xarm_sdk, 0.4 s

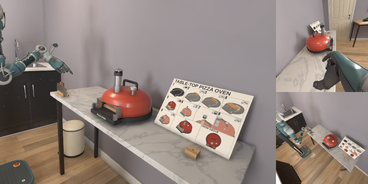R 457 -189 1073, 70 -5 -71, -6 -100 1, 50, tips 15 2 124, 15 91 125, 6 43 74, -10 40 66, -22 39 59. Base. Camera -55 -1357 1284, 72 65 -26, 69 -72 9
arm.set_servo_cartesian([457.4, -188.9, 1072.8, 179.1, -44.6, -2.6])
arm.set_gripper_position(444)
arm.move_thumb(15.4, 2.1, 124.2)
arm.move_index(14.8, 91.3, 125.4)
arm.move_middle(6.2, 43.2, 74.3)
arm.move_ring(-9.8, 40.4, 65.8)
arm.move_little(-21.5, 39.0, 59.5)
base.move(0.0, 0.0, 0.0)

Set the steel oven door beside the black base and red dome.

arm.set_servo_cartesian([454.1, -180.4, 1068.8, 179.1, -44.6, -2.6])
arm.set_gripper_position(441)
arm.move_thumb(15.3, 2.2, 124.3)
arm.move_index(15.1, 91.3, 125.4)
arm.move_middle(6.2, 43.1, 73.6)
arm.move_ring(-9.9, 40.3, 65.6)
arm.move_little(-21.2, 39.1, 59.0)
base.move(-0.1, -0.4, 0.0)
